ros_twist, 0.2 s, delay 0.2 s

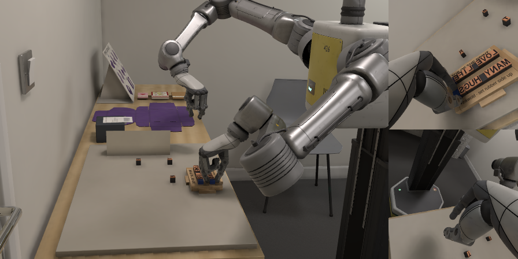R 464 -252 158, 0 0 -100, -71 71 0, 9, tips 16 33 134, 17 69 136, 7 48 80, -11 44 71. L 447 59 51, 0 0 -100, -100 0 0, 3, tips 16 -37 134, 17 -65 135, 7 -47 70, -11 -45 62. Base. Camera 646 1223 577, -11 -95 -31, -99 11 3

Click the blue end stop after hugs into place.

right_twist: {linear: {x: 0.000, y: 0.000, z: 0.000}, angular: {x: 0.00, y: 0.00, z: 0.00}}
right_gripper: {position: 0.009}
right_thumb: {thumb_x: 0.000, thumb_y: 0.000, thumb_z: 0.000}
right_index: {index_x: 0.000, index_y: 0.000, index_z: 0.000}
right_middle: {middle_x: 0.000, middle_y: 0.000, middle_z: 0.000}
right_ring: {ring_x: 0.000, ring_y: 0.000, ring_z: 0.000}
left_twist: {linear: {x: 0.000, y: -0.003, z: -0.007}, angular: {x: 0.00, y: 0.00, z: 0.00}}
left_gripper: {position: 0.000}
left_thumb: {thumb_x: 0.000, thumb_y: 0.000, thumb_z: 0.000}
left_index: {index_x: 0.000, index_y: 0.000, index_z: 0.000}
left_middle: {middle_x: 0.000, middle_y: -0.005, middle_z: -0.003}
left_ring: {ring_x: 0.000, ring_y: 0.000, ring_z: 0.000}
cmd_vel: {linear: {x: 0.000, y: 0.000}, angular: {z: 0.00}}
